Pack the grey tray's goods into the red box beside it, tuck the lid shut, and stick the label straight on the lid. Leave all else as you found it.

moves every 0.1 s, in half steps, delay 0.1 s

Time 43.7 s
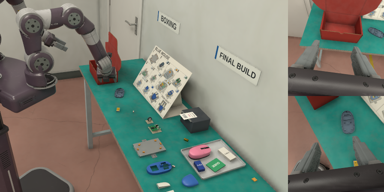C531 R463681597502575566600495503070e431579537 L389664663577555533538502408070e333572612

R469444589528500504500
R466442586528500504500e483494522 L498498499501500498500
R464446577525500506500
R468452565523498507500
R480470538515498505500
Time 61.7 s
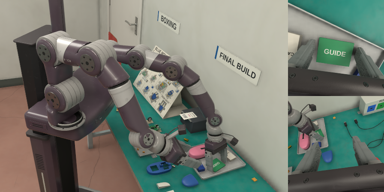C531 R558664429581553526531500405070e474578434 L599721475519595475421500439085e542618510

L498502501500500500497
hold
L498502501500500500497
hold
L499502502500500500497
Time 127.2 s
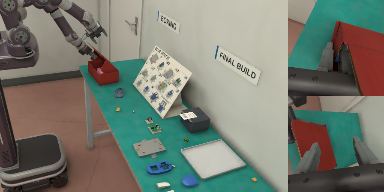C531 R441652681526571565576443532072e378576608 L429695696557573536555498417018e353597675

Re507488504 L479470485508508494500e494498498
L465454477516516490500e474458490
R496496499501500498500 L465466485520522489500
L475492494521522487497
R500500500 L481510501521522485500
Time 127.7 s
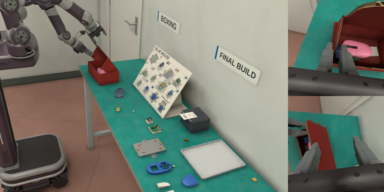C531 R441652682526571566575442533072e379574609 L422688693567565536544505410017e349591674

L485518502523524486500
L483520501523524486500
L481518501521524485497
L481518501521524485500
L483518501521520485497
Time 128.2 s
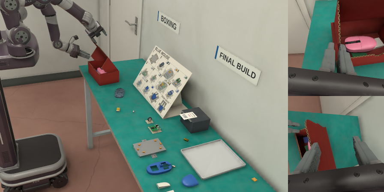C531 R441652682526571566575442533072e379574609 L418693694582548531525519405012e354598675

L489510501513512491500
L496502501503504497497
L496500499
hold
L502498501
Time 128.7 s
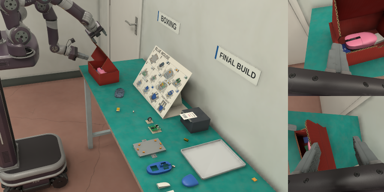C531 R441652682526571566575442533072e379574609 L416696694587541528519525405000e356604677

L516502503500496500500e518504497
L529506507500494500500e531508495
L527510506e527512500
L517512505e522514503
L505508504
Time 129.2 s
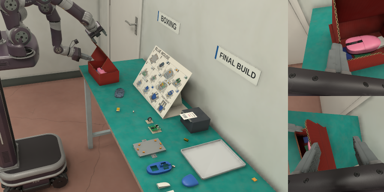C531 R441652682526571566575442533072e379574609 L422698695586541530521525406000e361606677

hold
hold
hold
L498498499
L497494497501498502500
L497494491502492501500
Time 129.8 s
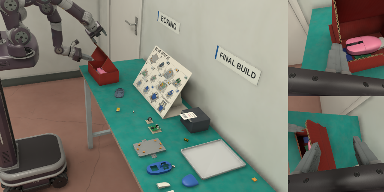C531 R441652682526571566575442533072e379574609 L423698695586540530521525405000e363606677

R496500499499498502500 L494498486500488500500
R487510496496488507500 L495502488
R479522494494480513500 L499504496
R479534494490486518500
R480542492490494520500 L499504502
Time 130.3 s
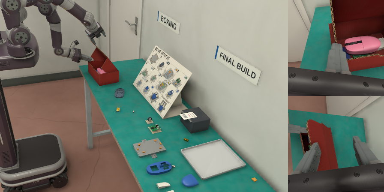C531 R439654682517573566575447540071e381575610 L422698693584541535527525407000e363606673

R483546493490498518500
R489548495489500515503
R498550499488500517500
R504552501490500520497
R507548504490500518500
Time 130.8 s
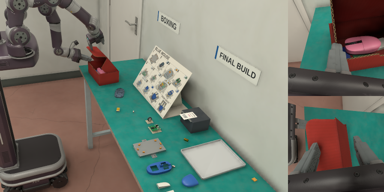C531 R436667680501581558581466547074e390579615 L422698693584540535527525407000e363607673

R509546505488500517497
R512542508489500515500
R516536509492502512497
R514530508495502509500
R512524508497500503497
